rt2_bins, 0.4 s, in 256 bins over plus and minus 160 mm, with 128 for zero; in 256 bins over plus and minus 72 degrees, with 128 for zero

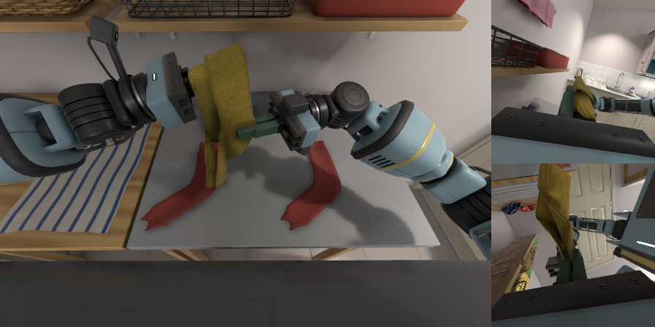R 429 5 218, -32 95 0, -95 -32 -1, 3. L 467 20 314, 30 -94 18, -95 -30 3, 3. Base. Head 0 56. Camera 190 0 467, 56 0 -83, 0 -100 0

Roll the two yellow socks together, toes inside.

0 128 128 128 128 128 128 218 128 128 128 128 128 128 241 128 128 128 128 128
